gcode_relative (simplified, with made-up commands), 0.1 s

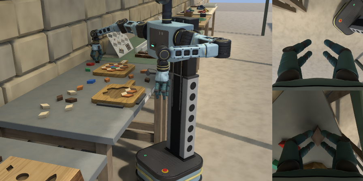R 179 -777 31, 0 1 -100, -99 -11 0, 19, tips 19 -19 130, 19 16 130, -19 16 130, -19 -17 129. L 395 388 116, 0 0 -100, -81 -59 0, 31, tips 18 24 131, 19 -24 131, -19 -24 131, -19 24 131. Base. Camera 1291 1486 672, -52 -78 -35, -83 56 -1

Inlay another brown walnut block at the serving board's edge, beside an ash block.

T1 G91 G1 X0.0 Y0.0 Z0.0 A0.0 B0.0 C0.0 S27.1
